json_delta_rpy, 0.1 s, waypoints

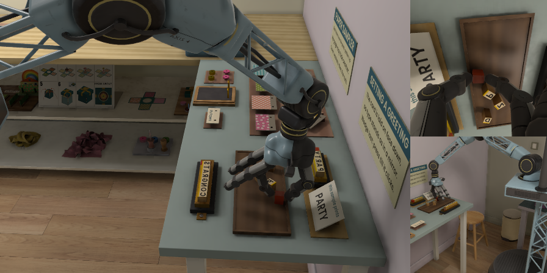R 815 72 38, -8 3 -100, -94 32 9, 23, tips 0 -24 176, 30 124 157, 0 22 178, -30 124 157. Base. Camera 570 -680 731, 7 82 -56, 99 -10 -3

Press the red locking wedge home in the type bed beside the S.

{"arm": {"position": {"x": -0.1, "y": 0.2, "z": -0.2}, "rotation": {"roll": -0.1, "pitch": 0.0, "yaw": -0.1}, "grip": 0.01, "thumb": {"thumb_x": 0.0, "thumb_y": 17.5, "thumb_z": -5.8}, "index": {"index_x": 0.0, "index_y": -6.0, "index_z": 5.0}, "middle": {"middle_x": 0.0, "middle_y": -25.4, "middle_z": -9.7}, "ring": {"ring_x": 0.0, "ring_y": -5.0, "ring_z": 4.0}}, "base": {"forward": -0.7, "left": 0.0, "turn_left": 0.0}}
